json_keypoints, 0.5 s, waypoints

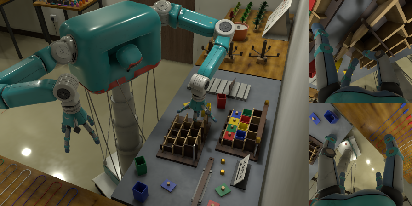R 328 -384 330, -1 -1 -100, -91 -41 1, 126, tips 0 -73 123, 72 0 123, 0 72 123, -72 0 123. L 388 172 113, -5 2 -100, 46 -89 -4, 18, tips 0 16 123, 92 0 112, 0 -16 123, -94 0 111. Base. Camera 1079 -621 1045, -62 48 -62, 65 76 -5
{"right": {"points": [329.3, -382.6, 449.8, 394.4, -353.6, 328.7, 261.5, -414.2, 330.8], "thumb": [0.0, -72.6, 123.2], "index": [72.4, 0.0, 123.3], "middle": [0.0, 72.5, 123.2], "ring": [-72.4, 0.0, 123.2]}, "left": {"points": [394.5, 169.4, 233.1, 397.1, 155.1, 112.5, 379.5, 188.8, 114.1], "thumb": [0.0, 15.8, 123.1], "index": [92.0, 0.0, 112.2], "middle": [0.0, -15.7, 123.1], "ring": [-93.7, 0.0, 110.8]}, "base": [0.0, 0.0, 0.000]}

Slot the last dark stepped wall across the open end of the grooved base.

{"right": {"points": [329.0, -382.2, 449.2, 394.2, -353.2, 328.2, 261.3, -413.8, 330.3], "thumb": [0.0, -72.5, 123.2], "index": [72.3, 0.0, 123.3], "middle": [0.0, 72.3, 123.3], "ring": [-72.3, 0.0, 123.3]}, "left": {"points": [372.2, 252.3, 273.2, 369.6, 236.4, 152.7, 365.2, 274.4, 153.9], "thumb": [0.0, 16.0, 123.1], "index": [93.3, 0.0, 110.7], "middle": [0.0, -16.0, 123.1], "ring": [-95.9, 0.0, 108.5]}}
